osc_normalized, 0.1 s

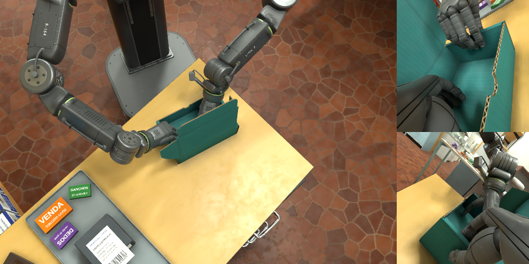R 528 -130 52, -5 20 -98, -23 95 20, 8, tips 14 27 105, 17 49 106, 3 47 105, -10 45 102, -22 49 92. L 524 -2 16, -4 -6 -100, -79 62 0, 56, tips 13 -5 104, 18 -74 105, 3 -74 105, -11 -75 102, -23 -76 91. Base. Camera 940 -221 1184, -31 16 -94, 42 91 1

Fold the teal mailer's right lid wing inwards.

[-0.004, 0.001, 0.003, 0.000, 0.000, 0.000, 0.71, 0.001, -0.008, 0.001, 0.000, 0.007, 0.000, 0.000, 0.006, 0.000, 0.000, 0.009, 0.000, 0.000, 0.009, 0.000, -0.002, 0.001, -0.006, 0.002, 0.002, -0.005, -0.42, 0.000, 0.000, 0.000, 0.000, 0.000, 0.000, 0.000, 0.000, 0.000, 0.000, 0.000, 0.000, 0.000, 0.000, 0.000, 0.000, 0.000, 0.000]
